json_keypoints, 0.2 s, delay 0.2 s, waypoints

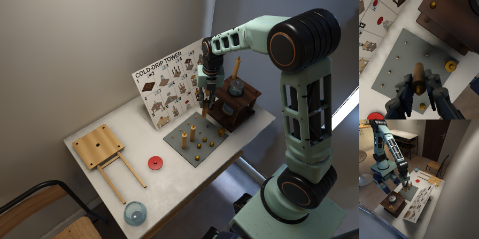R 475 -111 192, 1 -1 -100, -66 -75 0, 21. Base. Camera 79 401 914, 45 -41 -80, -67 -75 1
{"arm": {"points": [474.0, -110.0, 312.3, 488.2, -95.4, 192.3, 461.6, -125.9, 192.2]}, "base": [0.0, 0.0, 0.000]}

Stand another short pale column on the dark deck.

{"arm": {"points": [506.7, -179.7, 382.3, 517.5, -167.9, 262.3, 496.6, -191.5, 262.2]}, "base": [-0.1, 0.2, -0.001]}
